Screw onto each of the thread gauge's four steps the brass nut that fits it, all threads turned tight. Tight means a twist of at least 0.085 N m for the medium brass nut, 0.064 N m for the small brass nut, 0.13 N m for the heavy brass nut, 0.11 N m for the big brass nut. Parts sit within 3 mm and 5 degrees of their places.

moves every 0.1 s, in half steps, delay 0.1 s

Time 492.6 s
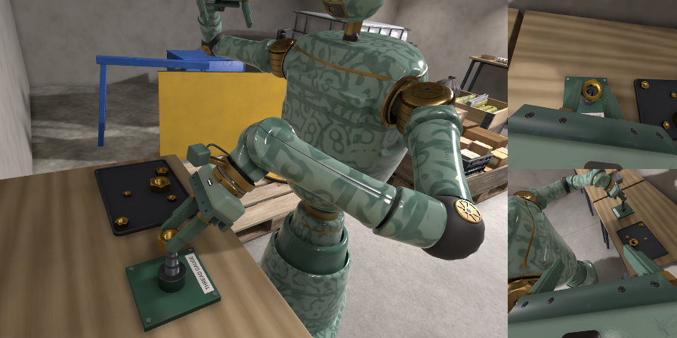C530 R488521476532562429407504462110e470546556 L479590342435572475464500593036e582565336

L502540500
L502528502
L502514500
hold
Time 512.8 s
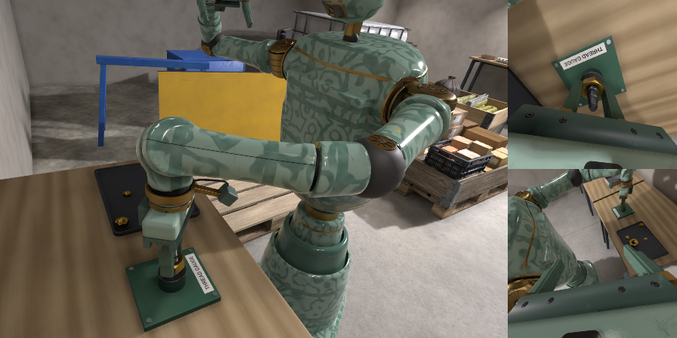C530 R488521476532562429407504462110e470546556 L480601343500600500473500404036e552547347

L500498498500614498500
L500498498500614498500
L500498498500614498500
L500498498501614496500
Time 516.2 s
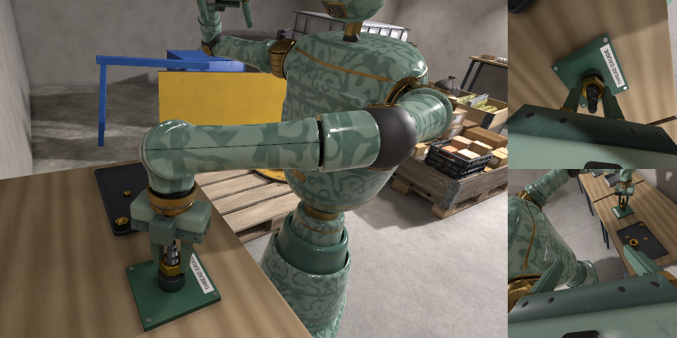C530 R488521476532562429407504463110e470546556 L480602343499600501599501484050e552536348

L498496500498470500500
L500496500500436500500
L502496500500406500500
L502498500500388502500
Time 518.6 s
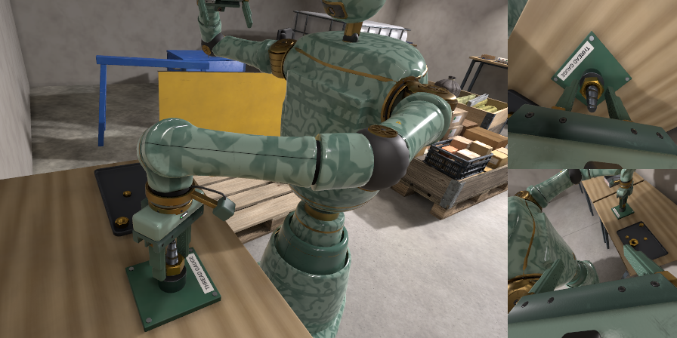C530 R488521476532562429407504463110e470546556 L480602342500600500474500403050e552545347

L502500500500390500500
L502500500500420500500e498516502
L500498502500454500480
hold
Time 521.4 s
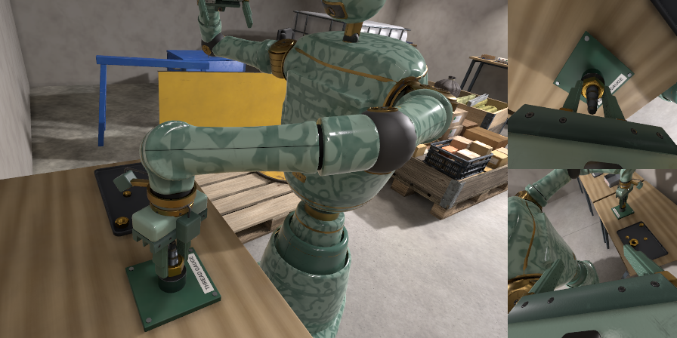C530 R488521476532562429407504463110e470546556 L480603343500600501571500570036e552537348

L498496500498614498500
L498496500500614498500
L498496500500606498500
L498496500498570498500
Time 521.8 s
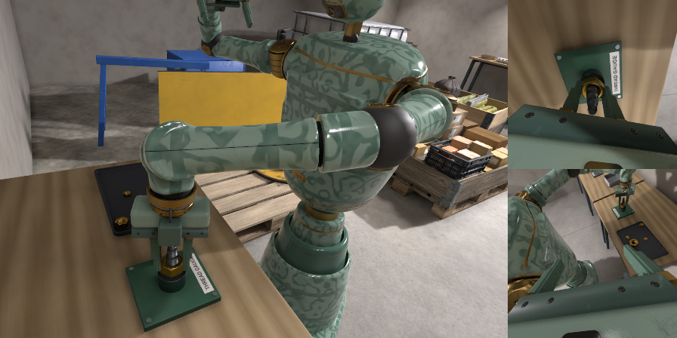C530 R488521476532562429407504463110e470546556 L480603343499600501600501496036e552536348

hold
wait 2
L500500500500500500500
hold
hold
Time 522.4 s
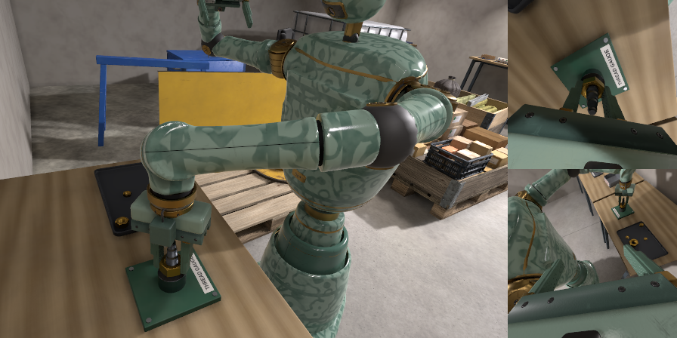C530 R488521476532562429407504463110e470546556 L480603343499600501599501484036e552536348

hold
L500500500500500500500
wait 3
L500498500498486498514
L498496500498468498500
L498496500500436500500
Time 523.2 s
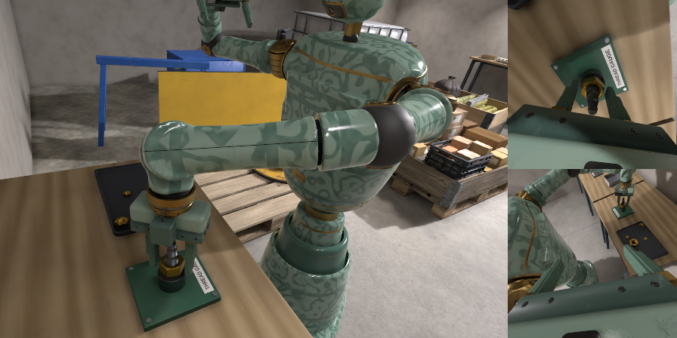C530 R488521476532562429407504463110e470546556 L480603343501600500600499494050e551536348

L500496500500406502500
L502498500500390502500
L502500500500386502500
L502500500500384502500
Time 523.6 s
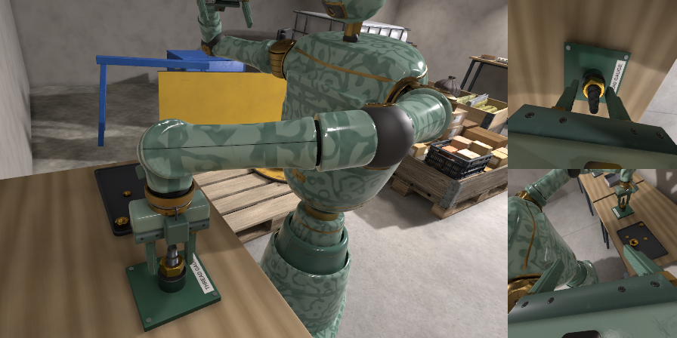C530 R488521476532562429407504463110e470546556 L480602343500600500577500564050e551536348

L500498500500384502500
L500498500500386502500
L502500500500386502500
L502500500500386502500
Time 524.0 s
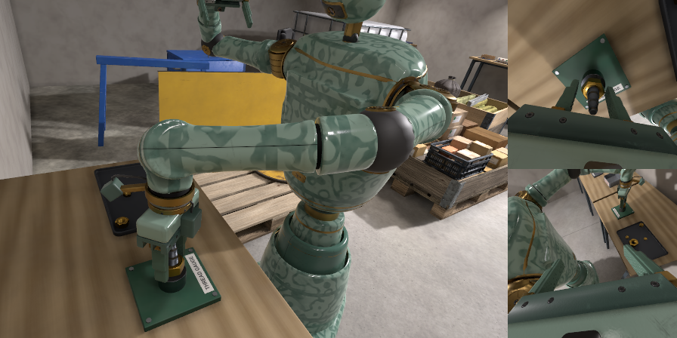C530 R488521476532562429407504463110e470546556 L480602342500600500503500600050e552538348

L502500500500386500500
L500498502500386500500
L500500502498384502500
L502498500498386502500
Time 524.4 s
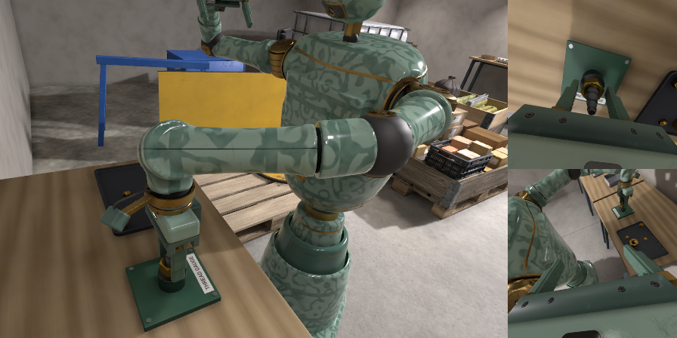C530 R488521476532562429407504463110e470546556 L480602343500600500429500570050e552539347

L502500500500384502500
L502500500500386502500
L500500500500386502500
L500498500500386500500
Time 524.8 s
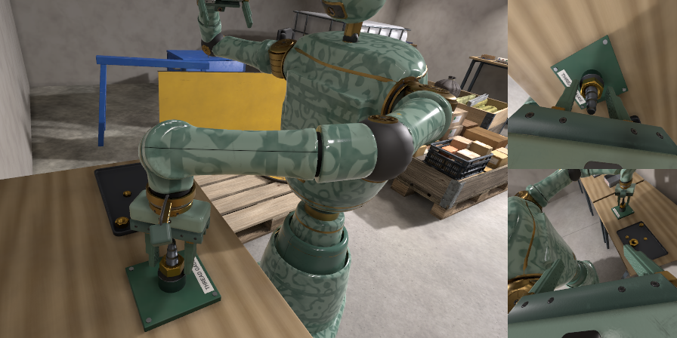C530 R488521476532562429407504463110e470546556 L480602342500600500400500494050e552541347

L502498500500386500500
L502500502500384502500
L502500500498386502500
L502500500500384502500
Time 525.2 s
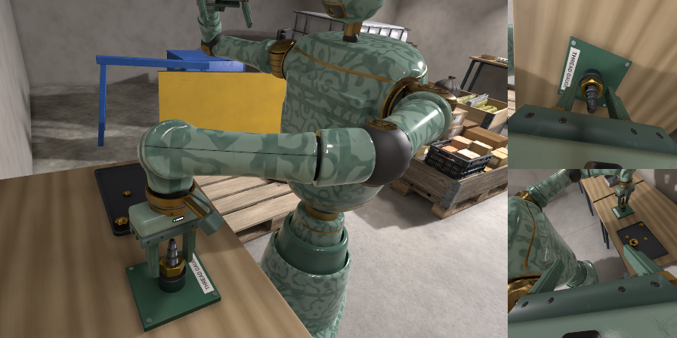C530 R488521476532562429407504463110e470546556 L480602342500600500438500421050e552543347

L502500502500388502500
L502500500500386500500
L500498500500390500500
L500498500500420500500
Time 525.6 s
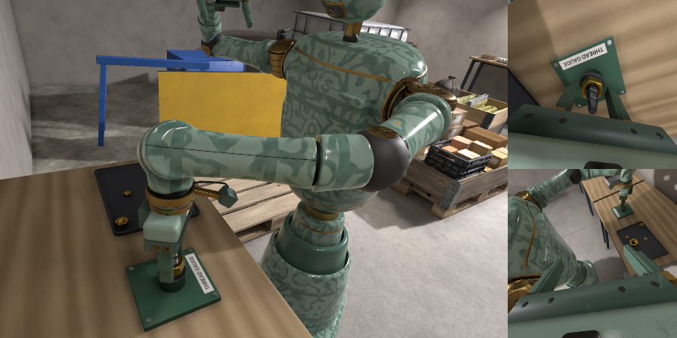C530 R488521476532562429407504463110e470546556 L480602342500600500516500401050e552545347

L500500500500456502480
L502500502500482500500
L502498500500500500500
L502498500500524500500
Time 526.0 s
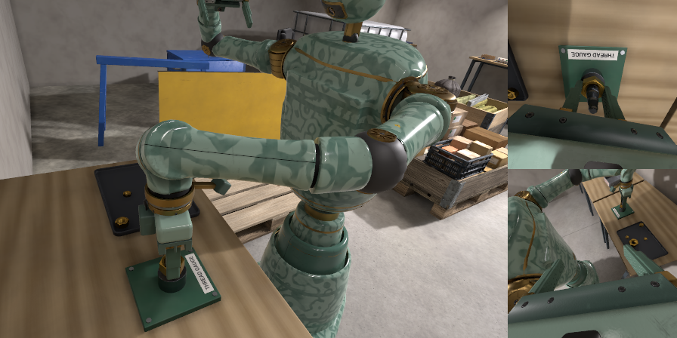C530 R488521475532562429407504463110e470546556 L480602342500600500534500406036e552546347

L502498500500548500500
L502498500500576500492
L502498500500600498500
L502498498500612498500
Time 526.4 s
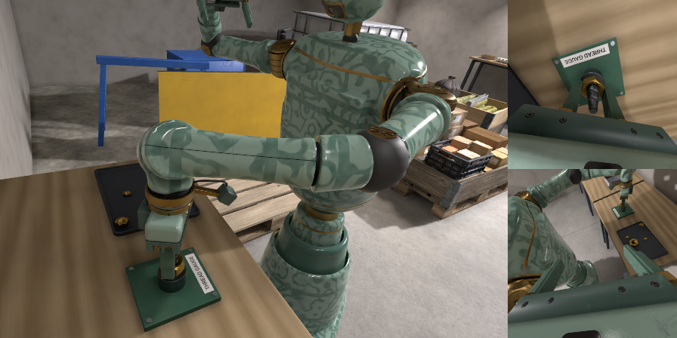C530 R488521476532562429407504463110e470546556 L480602343500600500483500401036e552544347

L502498498500614498500
L500498498500614498500
L500498498500614498500
L501498496500614498500
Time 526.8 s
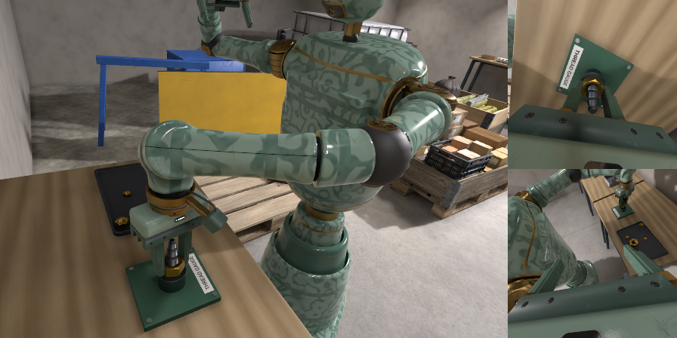C530 R488521476532562428407504462110e470546556 L480603343500600500416500446036e552542347

L501498496500614498500
L501498496498614498500
L499498496498616498500
L499496496498614498500
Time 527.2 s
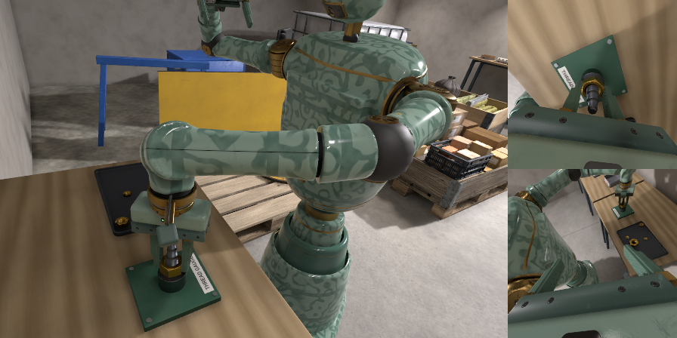C530 R488521476532562429407504462110e470546556 L480603343500600501404499527036e552540347

L499496496498614498500
L497496495498614498500
L497496495498614500500
L497496495498614500500
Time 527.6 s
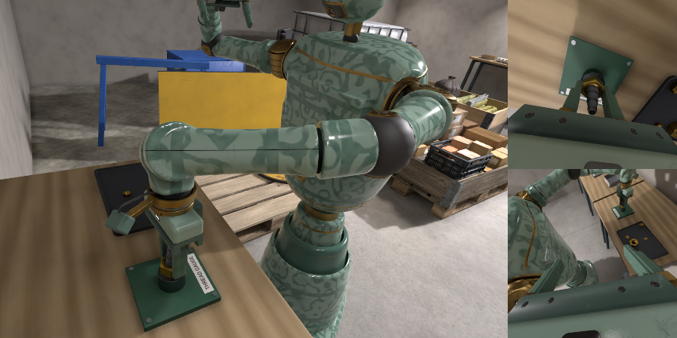C530 R488521476532562429407504462110e469546556 L480603343500600501455499589036e552538347

L497496497498614500500
L497496497498614500500
L497496497500614500500
L497496497500614500500
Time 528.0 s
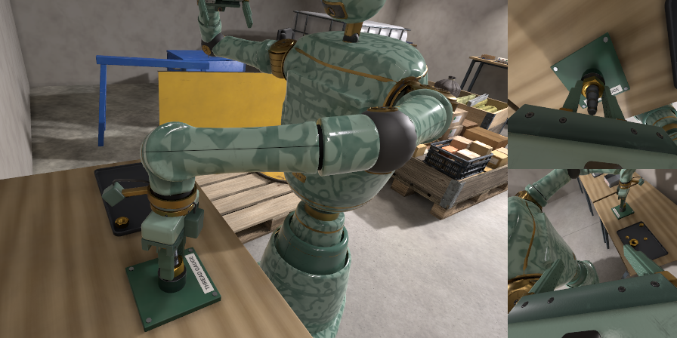C530 R488521476532562429407504462110e469546556 L480603343500600501537499593036e552537347

L496496499498614498500
L496496499498614498500
L496496499500616498500
L496496499500614498500
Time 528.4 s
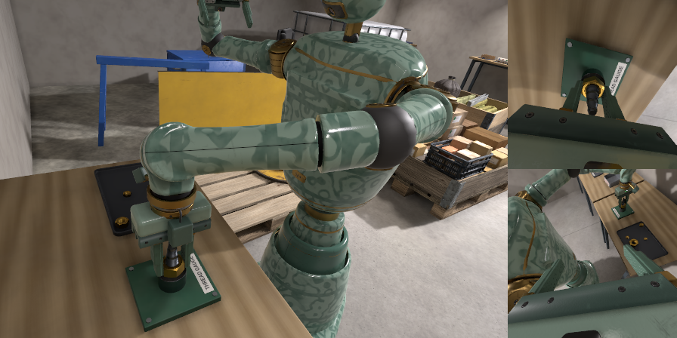C530 R488521476532562429407504462110e469546556 L480603343500600500594500535036e552536348

L498496500500606498500
L498496500500568498500
L498496500500526498500
hold
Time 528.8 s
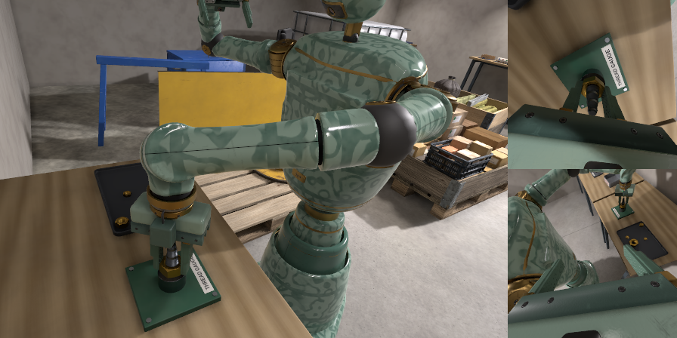C530 R488521476532562429407504463110e470546556 L480603343500600501599500485036e551535348

hold
L500500500500500500500
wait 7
L500498500500498500514
L500498500498488500500
L498496500498472500500
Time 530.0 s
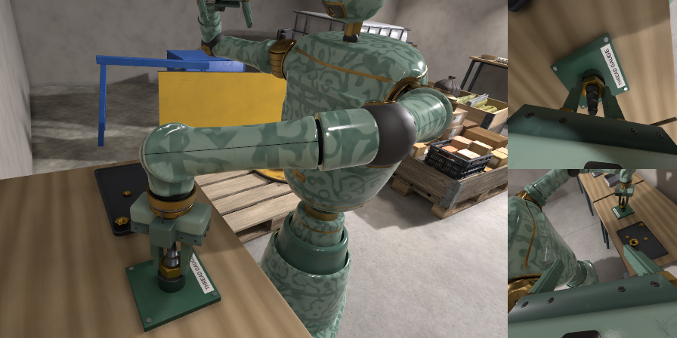C530 R488521476532562429407504463110e470546556 L480603342500600501599500486050e551535348

L500496502500438500500
L500496502500404500500
L502500500500388502500
L502500500500386502500
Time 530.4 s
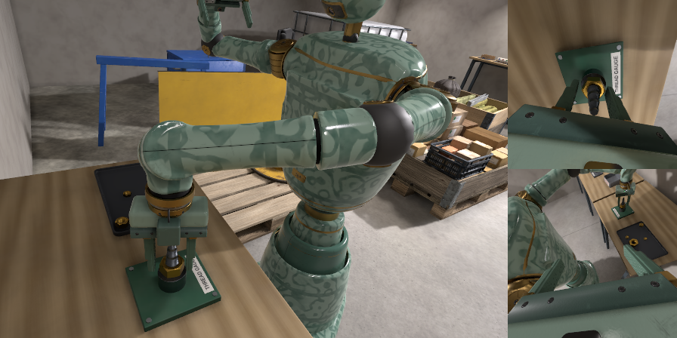C530 R488521476532562429407504463110e470546556 L480603343500600500593500537050e551536348

L502500500500386502500
L500498500500384502500
L500500500500384502500
L502498500500386502500
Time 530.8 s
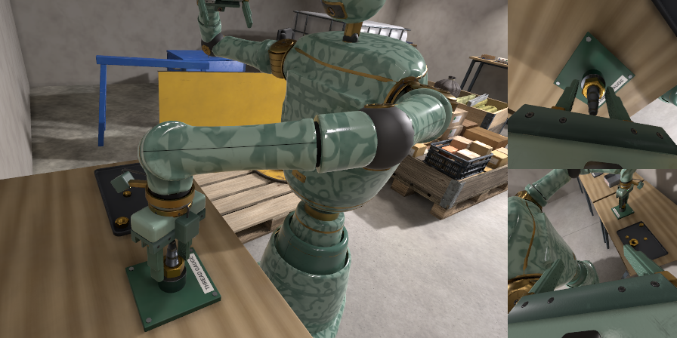C530 R488521476532562429407504463110e470546556 L480603343500600500534500594050e551537348

L502498500500386502500
L502500500500386502500
L500500500500386502500
L500500500500386500500
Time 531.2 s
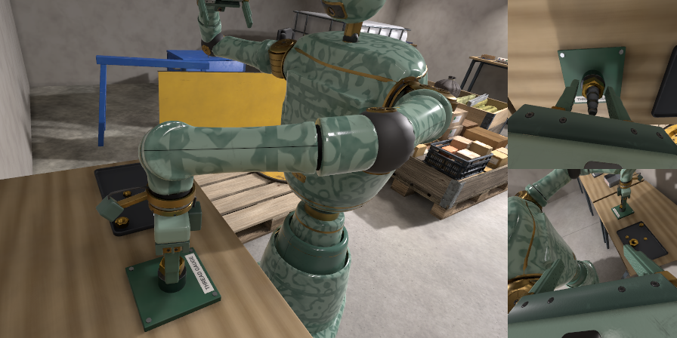C530 R488521476532562429407504463110e470546556 L480603342499600500454499589050e552538347

L502498500500386500500
L502498502498386502500
L502500500498384502500
L500500502500384502500
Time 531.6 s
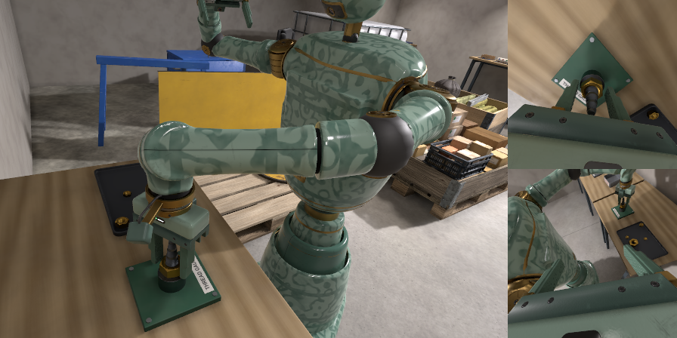C530 R488521476532562429407504463110e470546556 L480603342500600500403500525050e552540347

L500500500500388502500
L502500500500388502500
L502498500500386500500
L502498502500386500500
